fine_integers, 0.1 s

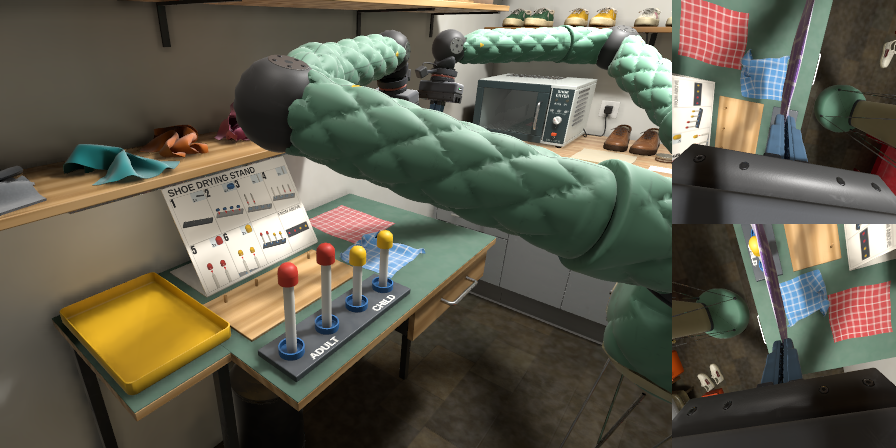R 706 -202 393, 0 23 -97, 100 -1 0, 3. L 707 -31 392, 0 -22 -98, -100 1 0, 3. Base. Camera 119 854 645, 61 -68 -42, -75 -67 0
70570,-20157,39266,-21037,-20915,-2430,270,70746,-3118,39187,20927,-21161,2330,276,0,0,0

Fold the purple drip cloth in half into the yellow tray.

70586,-20170,39260,-21046,-20918,-2414,546,70751,-3114,39183,20925,-21164,2326,516,187,5756,-1
